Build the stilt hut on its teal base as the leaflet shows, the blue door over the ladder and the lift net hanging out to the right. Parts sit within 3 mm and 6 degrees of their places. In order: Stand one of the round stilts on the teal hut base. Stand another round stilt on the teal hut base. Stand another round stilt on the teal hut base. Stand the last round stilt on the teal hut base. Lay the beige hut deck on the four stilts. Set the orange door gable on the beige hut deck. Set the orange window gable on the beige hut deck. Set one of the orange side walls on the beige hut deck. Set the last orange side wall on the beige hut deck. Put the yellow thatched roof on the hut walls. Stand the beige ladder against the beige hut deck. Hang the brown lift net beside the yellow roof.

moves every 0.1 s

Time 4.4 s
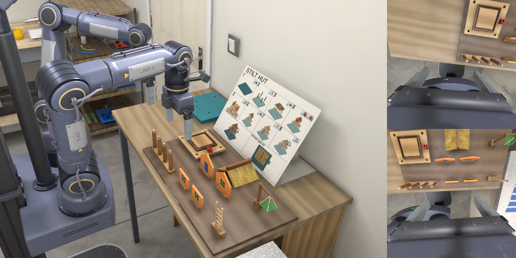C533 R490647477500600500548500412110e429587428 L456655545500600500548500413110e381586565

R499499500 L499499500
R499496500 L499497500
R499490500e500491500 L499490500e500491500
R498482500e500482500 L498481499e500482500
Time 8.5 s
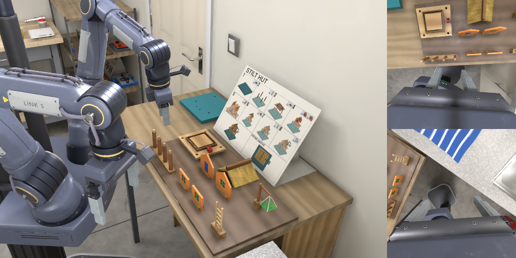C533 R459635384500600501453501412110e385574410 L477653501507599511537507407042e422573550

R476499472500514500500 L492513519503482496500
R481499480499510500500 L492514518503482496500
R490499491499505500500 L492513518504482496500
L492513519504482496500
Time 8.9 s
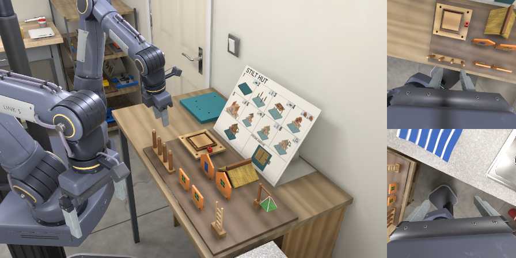C533 R454635379500600500444500417110e382574412 L475658507509598517558509419042e420573552

R499500501 L492513519504482496500
L492513519504482496500
L492513519504482496500
L492513518503482496500
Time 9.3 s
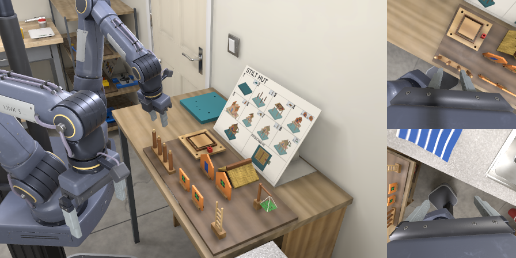C533 R454635379500600500444500417110e382574412 L472664515509596525578509438042e419573552

L492513518503482496500
L491513519504482496500
L491513519504482496500
L492513518504482496500
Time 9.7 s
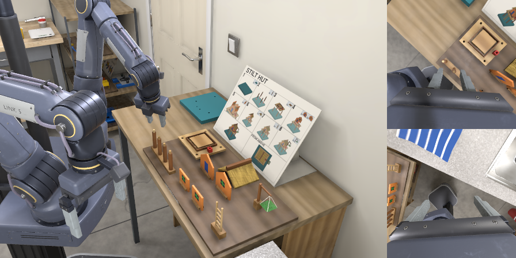C533 R454635379500600500445500417110e382574412 L468670523507594533592506462042e419573553

L491514519504482496500
L491513518504483496500
L492512516503484496500
L493510514503486496500
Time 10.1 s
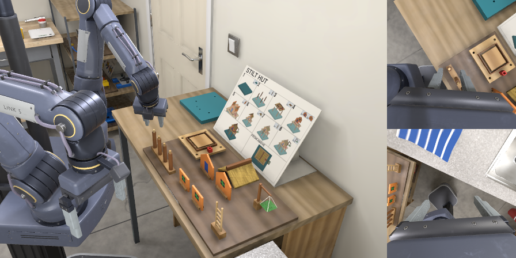C533 R454635379500600500445500417110e382574412 L465675530504592539599502486042e420573552

L495507511502489497500
L496505507501493499500
L498502504
hold
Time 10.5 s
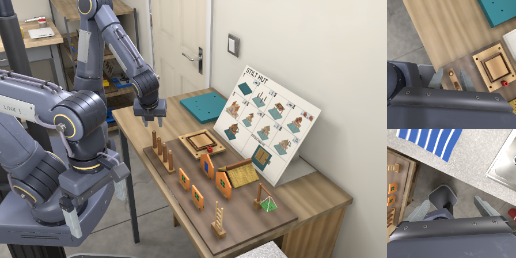C533 R454635379500600500445500417110e382574412 L464677533502591540600501494042e421573551

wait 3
R498499500
hold
hold
R499499501
hold
hold
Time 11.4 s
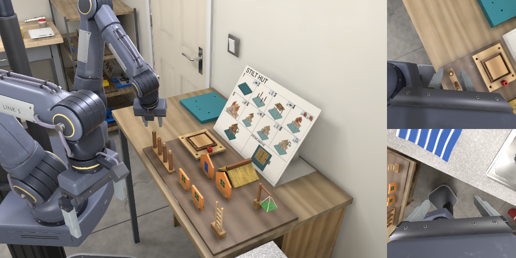C533 R453635379500600500445500417110e382574412 L464677533502591540600501494042e421573551

L499511500500500499500
L499523500
L499530501
L499529500
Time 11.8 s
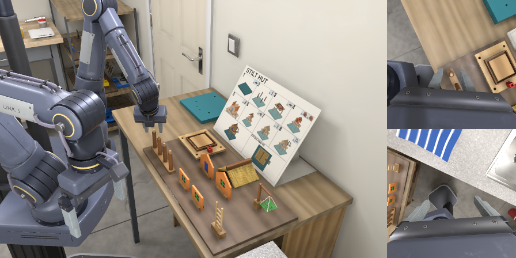C533 R453635379500600500445500417110e382574412 L464685533503591541600500494042e427573547

L498523500
L499516501
L499508501
hold
